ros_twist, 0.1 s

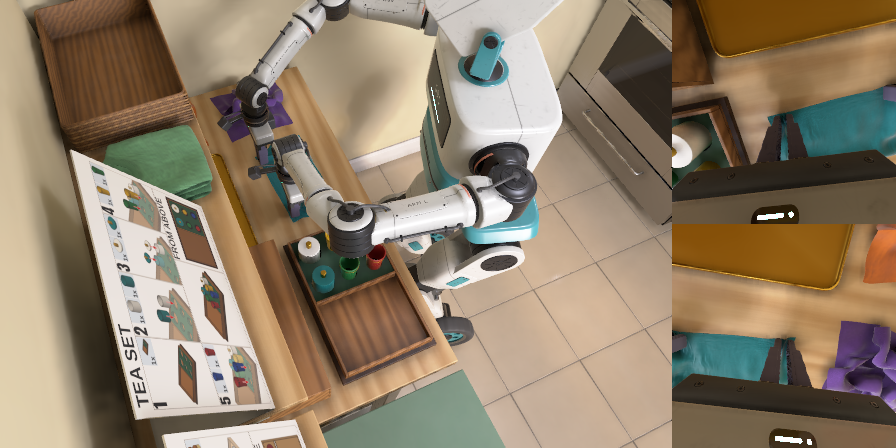R 552 -132 14, 0 0 -100, 35 -94 0, 11. L 469 44 14, 0 0 -100, 30 -96 0, 10. Base. Camera 435 778 1230, -5 -49 -87, -100 6 3

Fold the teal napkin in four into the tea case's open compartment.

right_twist: {linear: {x: -0.003, y: 0.013, z: -0.005}, angular: {x: 0.00, y: -0.03, z: 0.00}}
right_gripper: {position: 0.008}
left_twist: {linear: {x: -0.001, y: -0.005, z: 0.000}, angular: {x: 0.00, y: 0.00, z: 0.00}}
left_gripper: {position: 0.008}
cmd_vel: {linear: {x: 0.000, y: 0.000}, angular: {z: 0.00}}
